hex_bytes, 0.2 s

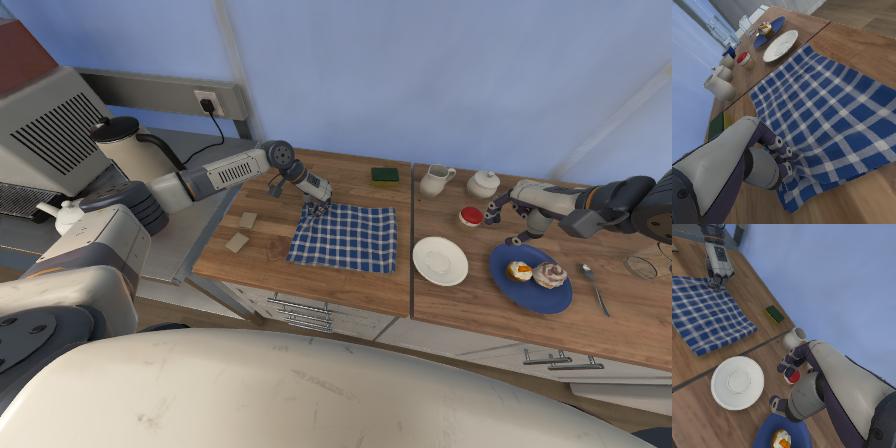R 329 371 241, 0 100 0, -24 0 97, 36, tips 15 21 124, 24 72 125, 6 72 125, -10 40 66, -22 40 59. L -56 569 439, -4 100 1, -99 -4 13, 0, tips 15 -37 123, 24 -48 125, 6 -49 123, -10 -43 57, -22 -42 51. Base. Camera 589, 0 83 56, 100 0 0

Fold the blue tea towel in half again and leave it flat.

800800800800800800A0A80080080080080080080080080080080080080080080080080080080080080094D7F492F8298067137FC8046FF81180080681A80480D847800800800
